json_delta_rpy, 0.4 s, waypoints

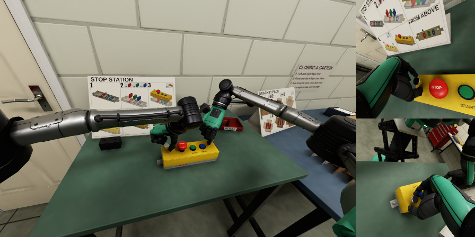R 451 -318 960, 0 0 -100, -56 83 0, 16, tips 15 25 124, 15 69 126, 6 44 74, -10 41 66, -21 39 60. L 475 -129 962, 0 0 -100, -92 -39 0, 16, tips 15 -25 124, 15 -69 125, 6 -44 74, -10 -40 66, -21 -39 60. Base. Camera 153 -34 1297, 78 -33 -53, -36 -93 5

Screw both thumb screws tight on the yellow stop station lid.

{"right": {"position": {"x": -0.7, "y": 1.3, "z": 0.0}, "rotation": {"roll": 0.0, "pitch": 0.0, "yaw": 6.0}, "grip": 0.10, "thumb": {"thumb_x": 0.0, "thumb_y": 5.0, "thumb_z": 0.0}, "index": {"index_x": 0.0, "index_y": -6.0, "index_z": 0.0}, "middle": {"middle_x": 0.0, "middle_y": 0.1, "middle_z": 0.2}, "ring": {"ring_x": 0.0, "ring_y": 0.1, "ring_z": 0.1}, "little": {"little_x": 0.2, "little_y": 0.0, "little_z": 0.0}}, "left": {"position": {"x": 0.2, "y": 0.9, "z": -0.1}, "rotation": {"roll": 0.0, "pitch": 0.0, "yaw": 6.0}, "grip": 0.12, "thumb": {"thumb_x": 0.0, "thumb_y": -4.0, "thumb_z": 0.0}, "index": {"index_x": 0.0, "index_y": 5.0, "index_z": 0.0}, "middle": {"middle_x": -0.2, "middle_y": 0.0, "middle_z": -0.7}, "ring": {"ring_x": -0.1, "ring_y": -0.4, "ring_z": 0.2}, "little": {"little_x": 0.5, "little_y": 0.0, "little_z": -0.3}}}
